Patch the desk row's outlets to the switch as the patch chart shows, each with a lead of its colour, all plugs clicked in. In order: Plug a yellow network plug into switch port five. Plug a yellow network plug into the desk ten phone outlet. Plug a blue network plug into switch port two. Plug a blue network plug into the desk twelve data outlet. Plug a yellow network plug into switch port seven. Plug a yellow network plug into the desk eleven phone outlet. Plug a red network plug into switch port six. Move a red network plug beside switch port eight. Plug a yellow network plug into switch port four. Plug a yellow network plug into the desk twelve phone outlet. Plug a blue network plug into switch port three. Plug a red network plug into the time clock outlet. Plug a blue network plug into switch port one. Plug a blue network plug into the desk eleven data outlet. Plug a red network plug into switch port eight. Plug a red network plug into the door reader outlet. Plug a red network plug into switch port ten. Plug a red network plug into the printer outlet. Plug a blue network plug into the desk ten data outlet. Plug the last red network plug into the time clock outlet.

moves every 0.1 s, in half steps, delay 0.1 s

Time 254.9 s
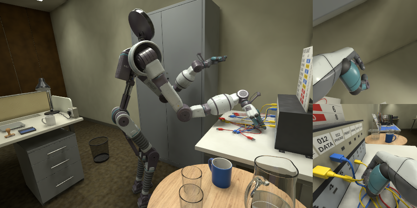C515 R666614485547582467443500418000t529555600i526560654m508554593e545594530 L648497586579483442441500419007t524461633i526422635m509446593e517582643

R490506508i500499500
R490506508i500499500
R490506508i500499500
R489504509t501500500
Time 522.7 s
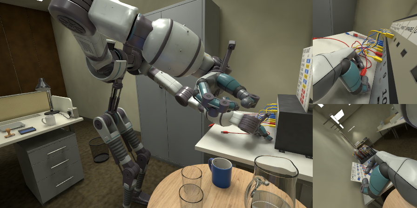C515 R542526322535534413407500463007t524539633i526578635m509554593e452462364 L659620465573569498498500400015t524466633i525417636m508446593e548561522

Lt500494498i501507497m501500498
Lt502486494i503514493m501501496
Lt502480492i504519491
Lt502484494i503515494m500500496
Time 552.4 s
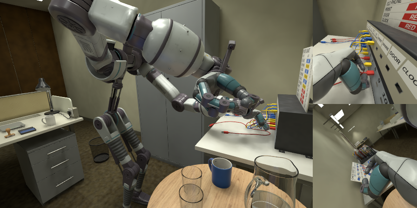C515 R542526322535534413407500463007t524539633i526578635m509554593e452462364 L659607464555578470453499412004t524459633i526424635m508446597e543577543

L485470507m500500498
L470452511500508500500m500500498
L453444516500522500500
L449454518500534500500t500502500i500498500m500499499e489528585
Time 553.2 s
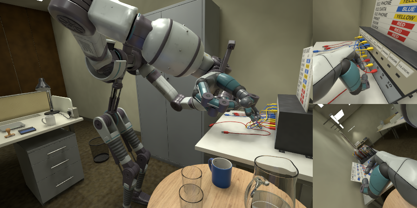C515 R542526322535534413407500463007t524539633i526578635m509554593e452462364 L644594467540578451423499436007t524461633i526422635m508445593e542583572

L468500497496554499500e502492592
L470502498496554499500e508484586
L475502497496556499500e514476581
L481502496496556499500e523466575
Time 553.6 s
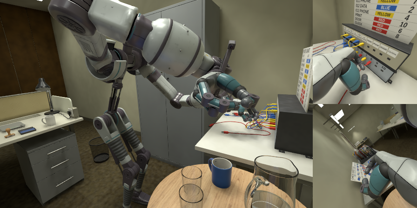C515 R542526322535534413407500463007t524539633i526578635m509554593e452462364 L636595465518577439404499471007t524461633i526422635m508445593e544581590

L485500497496554499500
L487500498496554502500
L490500498496556502500
L493498500494556501500
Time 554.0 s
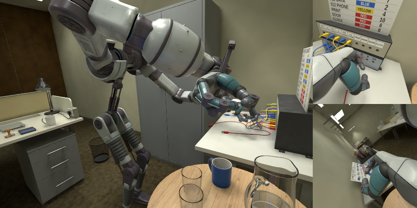C515 R542526322535534413407500463007t524539633i526578635m509554593e452462364 L631595464492576435401499511007t524461633i526422635m508445593e551570602

L493502503494554501500
L494502505494552501500
L495502507496552502500
L493504510496554502500
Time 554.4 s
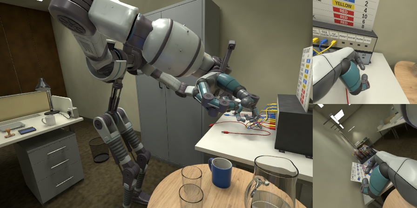C515 R542526322535534413407500463007t524539633i526578635m509554593e452462364 L628596465467574442413500549007t524461633i526422635m508445593e559560604

L490506510496554502500
L488510514498554503500
L486512517498554503500
L483518520499554502500
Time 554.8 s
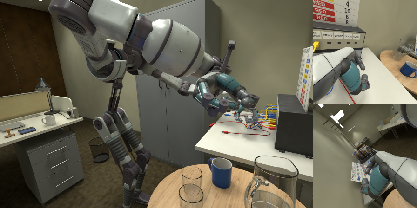C515 R542526322535534413407500463007t524539633i526578635m509554593e452462364 L624598468446573458439500579007t524461633i526422635m508445593e563559594

L481524523499554502500
L477534530502552501500
L472546537502550501500
L471552541502546501500
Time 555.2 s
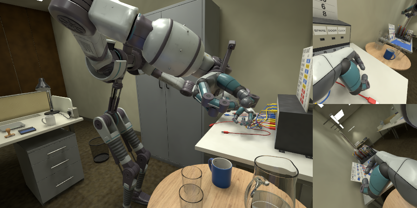C515 R542526322535534413407500463007t524539633i526578635m509554593e452462364 L618604475433572481474501596007t524461633i526422635m508445593e566557582

L474552538502538501500e509490460
L480546532500528500500
L484538526502518501500
L490526518503512500500
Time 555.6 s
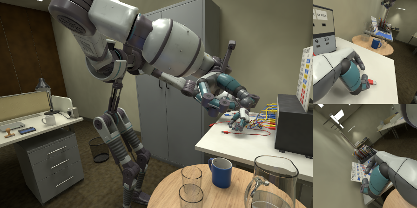C515 R542526322535534413407500463007t524539633i526578635m509554593e452462364 L613615484430572498498501600007t524461633i526422635m508445593e566556576

L495510507
hold
hold
hold
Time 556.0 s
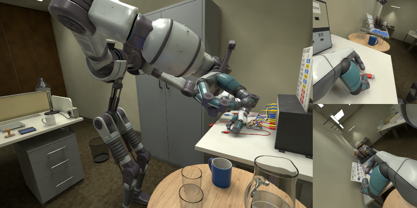C515 R542526322535534413407500463007t524539633i526578635m509554593e452462364 L612617485431572501502500600007t524461633i526422635m508445593e566556576

hold
L501500498
hold
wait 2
L486510502500504500500
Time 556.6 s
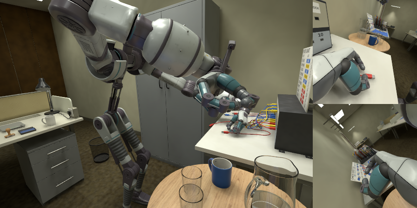C515 R542526322535534413407500463007t524539633i526578635m509554593e452462364 L612617485431572501502500600007t524461633i526422635m508445593e566556575

L475518504500506500500
L481522503
L494518501
hold
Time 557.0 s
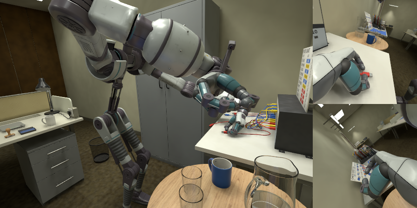C515 R542526322535534413407500463007t524539633i526578635m509554593e452462364 L608621486431572503505500600007t524461633i526422635m508445593e565558576

hold
L500500500
Lt500495500i500504500
Lt500494500i501505500
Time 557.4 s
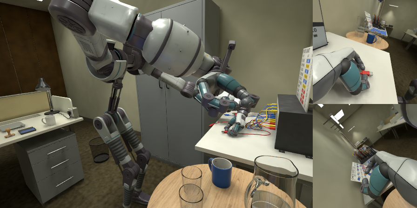C515 R542526322535534413407500463007t524539633i526578635m509554593e452462364 L608621486431572503504500600007t524461633i526422635m508445593e565559576

Li501505500
Lt500501499i500501499
Lt501493496i501508496m500501498
Lt502486492i503514492m500501496
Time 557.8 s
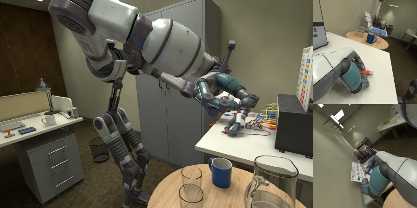C515 R542526322535534413407500463007t524539633i526578635m509554593e452462364 L608621486431572503504500600002t524458633i527426635m508445593e565559576

Lt503480490i504518490
Lm500500496
Lt502481490m500500496
Lm500500496
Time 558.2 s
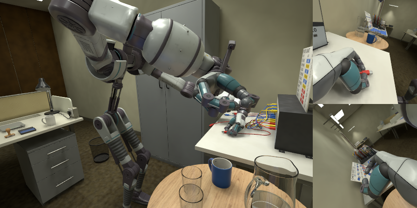C515 R542526322535534413407500463007t524539633i526578635m509554593e452462364 L608621486431572503504500600000t524457633i527427635m508446588e565559576

Lm500500496
hold
Lm500500496
L503490495500498500500
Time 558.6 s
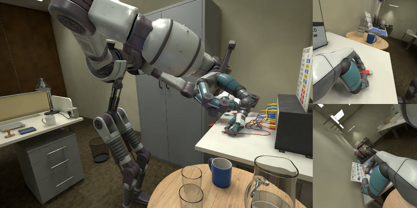C515 R542526322535534413407500463007t524539633i526578635m509554593e452462364 L608621486431572503504500600000t524457633i527427635m508446584e565559576

L509470487500492500500m500500497
L520450478500480500500m500499498
L527438468500466500500e502494543
L531442466500456500500m500499498e495498555
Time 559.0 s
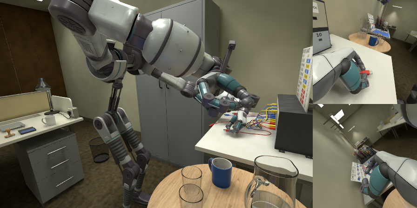C515 R542526322535534413407500463007t524539633i526578635m509554593e452462364 L611614481431572496494500600000t524457633i527427635m508445580e565557581

L532452468499450502500e489506561
L529464472497446500500
L527472472498446499500
L524474476498446499500
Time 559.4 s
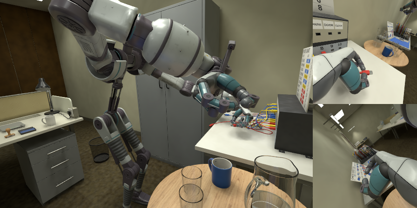C515 R542527322535534413407500463007t524539633i526578635m509554593e452462364 L618604473437572471458499591000t524457633i527427635m508445578e563559593

L520476478498444499500
L515478481500444497500
L510480485500444497500
L506480487498446499500
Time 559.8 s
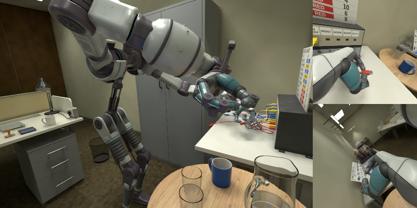C515 R542526322535534413407500463007t524539633i526578635m509554593e452462364 L624599468454573450426499567000t524457633i527427635m508445578e560559605

L502482490498450499500
L499486492501450498500
L499486492501450498500
L499484494501448498500
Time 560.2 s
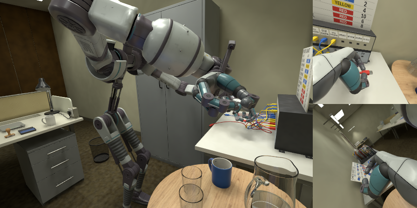C515 R542526322535534413407500463007t524539633i526578635m509554593e452462364 L626595465476574436406499534000t524457633i527427635m508445578e555563608

L501484496501446498500
L502484497501446498500e462558454
L504484498503446500500e467552443
L506484499503444500500e471546433
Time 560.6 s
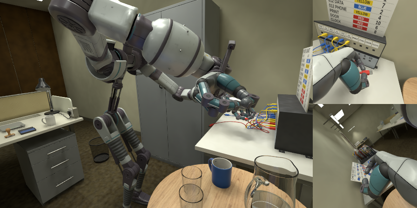C515 R542526322535534413407500463007t524539633i526578635m509554593e452462364 L627591464503574432400500496000t524457633i527427635m508445578e547575600

L507488500504444498500e475542424
L510488500504444498500e481534416
L516488499503444500500e487524410
L519488497503444500500e493514402
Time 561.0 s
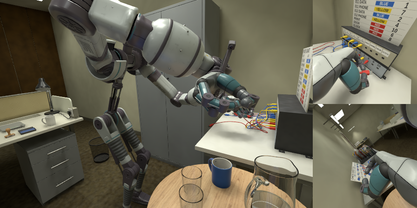C515 R542526322535534413407500463007t524539633i526578635m509554593e452462364 L630587465529574440410500456000t524457633i527427635m508445578e543582583

L523492494503444500500e499504397
L531494490503444500500e503494390
L540492484503444500500e511480383
L548496477504450501500
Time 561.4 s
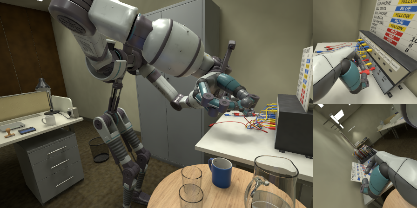C515 R542526322535534413407500463007t524539633i526578635m509554593e452462364 L638585464550574456435500424000t524457633i527427635m508445578e543581561

L555502467504466501500
L555506463503480500500
L546506469
L532504478500496500500
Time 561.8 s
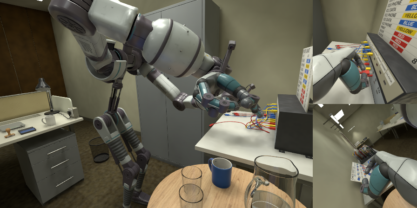C515 R542527322535534413407500463007t524539633i526578635m509554593e452462364 L650585458559575469453501412000t524457633i527427635m508445578e546574543

L514504490
hold
hold
hold
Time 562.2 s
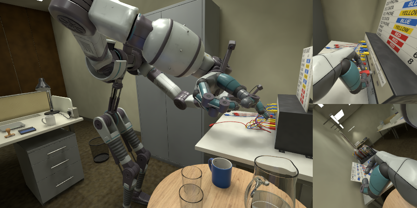C515 R542526322535534413407500463007t524539633i526578635m509554593e452462364 L652586456559575470454501411000t524457633i527427635m508445578e547573541

L503500500
L507500497503500502500
L511498495504498505500e514482488
L509498494504498505500
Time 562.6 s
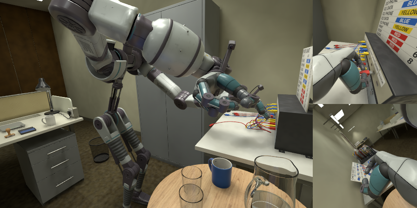C515 R542526322535534413407500463007t524539633i526578635m509554593e452462364 L654586455558576471454501411000t524457633i527427635m508445578e548571540

L509498494
L509500494
L509500494
L509500494
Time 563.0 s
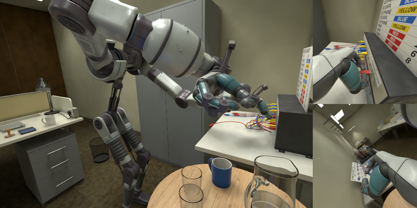C515 R542526322535534413407500463007t524539633i526578635m509554593e452462364 L655586454557577472454502411000t524456633i527427635m508445578e549569538

L509500494
hold
hold
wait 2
L506500495
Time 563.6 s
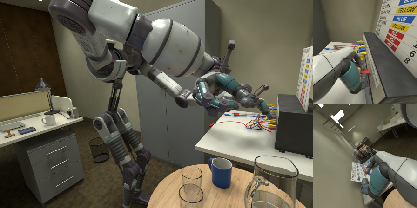C515 R542526322535534413407500463007t524539633i526578635m509554593e452462364 L656586454557577472454502411000t524456633i527427635m508445578e550568537

L507500493
L509498491500498500500
L509500491
L510500492
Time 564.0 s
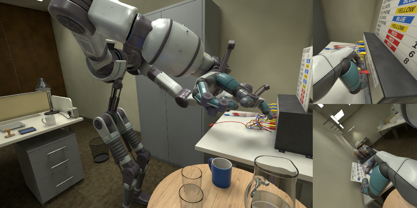C515 R542526322535534413407500463007t524539633i526578635m509554593e452462364 L657585453557577473455502411000t522456632i527427635m508445578e550567536

L511502491t506482491i504519489
L511502491
L511502491
hold
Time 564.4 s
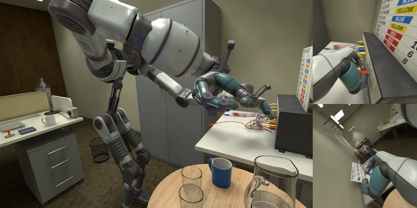C515 R542526322535534413407500463007t524539633i526578635m509554593e452462364 L658585452557577473455502411000t521456632i527427636m508445578e550566535

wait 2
L505502496
hold
L504502498
Lt505488495i503513493
Lt501497499i500503499
Lt500501500i500499500
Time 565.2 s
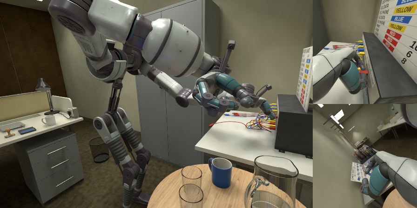C515 R542526322535534413407500463007t524539633i526578635m509554593e452462364 L658586452557577473455502411000t522456632i527427636m508445578e550566534

hold
Lt500501500i500499500
Lt500501500i500499500
Lt500502500i499498500
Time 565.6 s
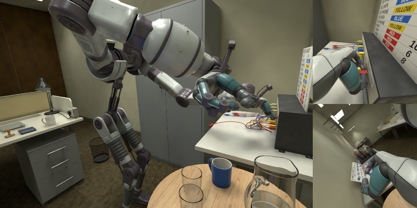C515 R542526322535534413407500463007t524539633i526578635m509554593e452462364 L659586452557577473455502411003t521458632i526424636m508445578e550566534

hold
Li500499500
Lt501501500m500501506
Lt502501501m500502509
Lt502501501m500501511
Lt502500501m500500508
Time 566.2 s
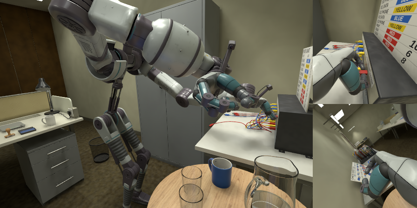C515 R542526322535534413407500463007t524539633i526578635m509554593e452462364 L659586452557577473455502411005t522460633i526423636m508446585e550566534

L496494502m500499505
L490480508t501500500i500500499
L478464514500502500500
L455446520498504499500m500500501e499518536
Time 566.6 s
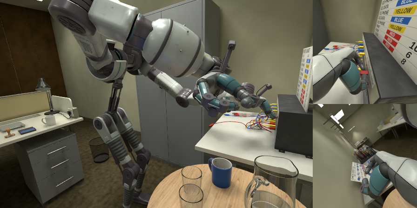C515 R542527322535534413407500463007t524539633i526578635m509554593e452462364 L657583453557577473455502411005t524460633i526423635m508446592e550567536

L431440522496506495500e491530548
L415450521495508489500e478544553
L401470516492508487500e465552554
L396484513490508486500e459554555
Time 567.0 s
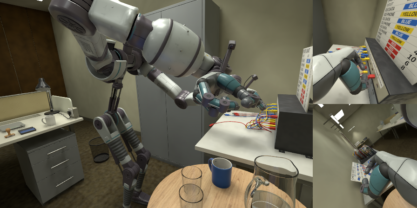C515 R542526322535534413407500463007t524539633i526578635m509554593e452462364 L641571458560573467451501413005t524460633i526423635m508446593e546576548

L395490510492510487500e457550551
L393498510494510488500e457546548
L393502510492510490500e456542545
L393506510492510490500e456540545
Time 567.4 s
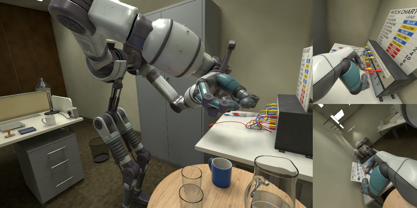C515 R542526322535534413407500463007t524539633i526578635m509554593e452462364 L618569460564564458444501417005t524460633i526423635m508446593e537586559

L393510510494512491500e455538544
L394514512493512493500e454536546
L395516510493512493500e452532547
L395522510493512493500e451530549
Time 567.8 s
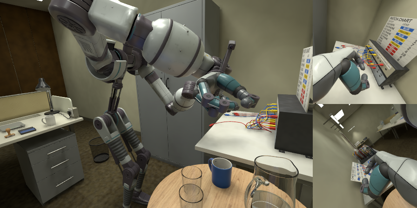C515 R542526322535534413407500463007t524539633i526578635m509554593e452462364 L595570462564558449437500422005t524460633i526423635m508446593e527594569

L395526510493512493500e450528548
L395530510495514494500e436532546
L398532509495514497500e411540540
L398538509495512497500e414534540
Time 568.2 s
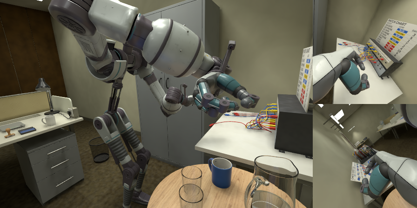C515 R542526322535534413407500463007t524539633i526578635m509554593e452462364 L572575464561552440430500428005t524460633i526423635m508446593e512601579

L399544508497512498500e435522545
L402548507498512499500e446514545
L407554508500510500500e449510545
L409558508500510500500e454508546
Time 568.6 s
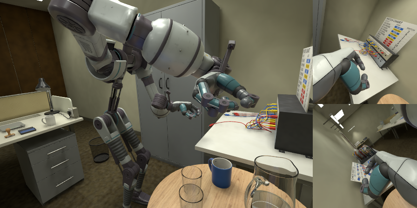C515 R542526322535534413407500463007t524539633i526578635m509554593e452462364 L550585466557550435424500435005t524460633i526423635m508446593e499605589

L411560506500512500500e455506547
L414564508500512500500e456504545
L418566506500510500500e459502542
L418570506499510502500e462500537
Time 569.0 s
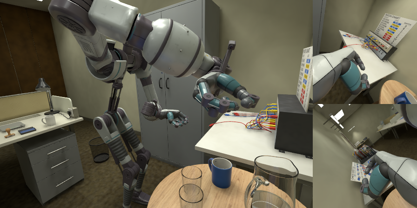C515 R542526322535534413407500463007t524539633i526578635m509554593e452462364 L531598468551550430419500441005t524460633i526423635m508446593e489606598

L421570506499510502500e465498536
L421572506500510500500e467498533
L424572503500510500500e469498527
L432568504502510501500e474498523
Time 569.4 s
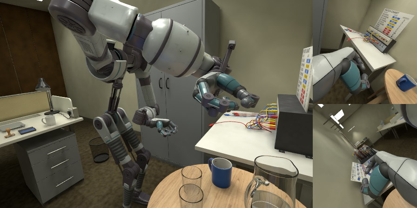C515 R542526322535534413407500463007t524539633i526578635m509554593e452462364 L512614469546550427415500447005t524460633i526423635m508446593e482606605

L441560505502508501500e479498517
L451548504500506500500e484498513
L464536502499506502500
L482520502
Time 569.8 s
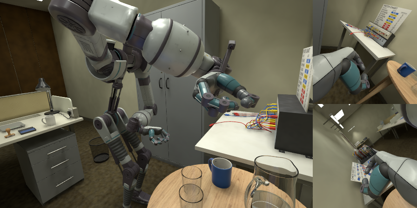C515 R542526322535534413407500463007t524539633i526578635m509554593e452462364 L500626470542550424413500451005t524460633i526423635m508446593e478605607

hold
hold
hold
B501502503
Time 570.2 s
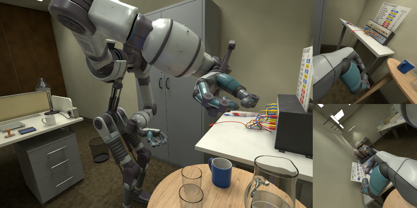C515 R542526322535534413407500463007t524539633i526578635m509554593e452462364 L499627470541550424412500452005t524460633i526423635m508446593e477605608

B502505509
B504510517
B506515525
L503500502 B508519532
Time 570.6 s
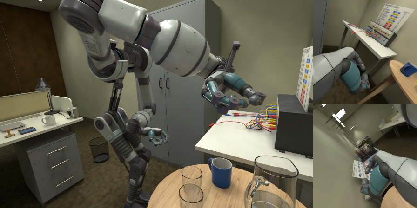C515 R554527330539534414409500459007t524539633i526578635m509554593e462462369 L504627476545550426415500448005t524460633i526423635m508446593e477605613

B509523539
B511527546
B512531551
B512533555
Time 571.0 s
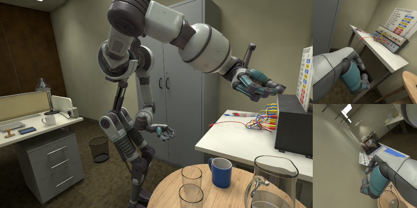C515 R589527357550534420415500447007t524539633i526578635m509554593e493462383 L520627495554550433422500437005t524460633i526423635m508446593e474605627

B513535558
B513537561
B514538563
B514538564
